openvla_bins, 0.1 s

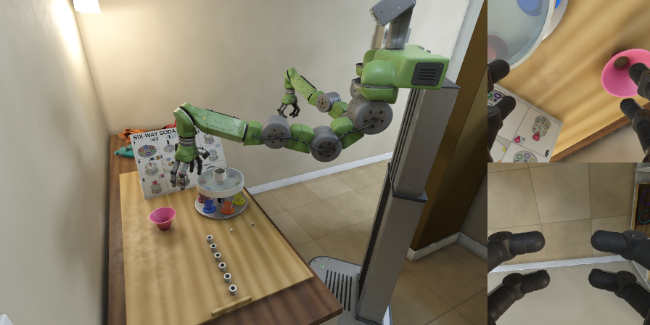R 279 -282 1676, 1 89 46, -95 16 -28, 34, tips 19 -25 130, 18 25 130, -18 24 130, -18 -25 130. L -219 59 1037, -10 86 49, -38 42 -82, 101, tips 18 59 146, 18 -59 147, -18 -58 147, -18 59 147. Base. Camera 719, -1 -89 -46

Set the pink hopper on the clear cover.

128 128 128 128 128 128 69 128 128 128 128 128 128 128 128 128 128 128 128 126 129 127 128 126 127 207 128 128 128 128 128 128 128 128 128 128 128 128 128 128 128
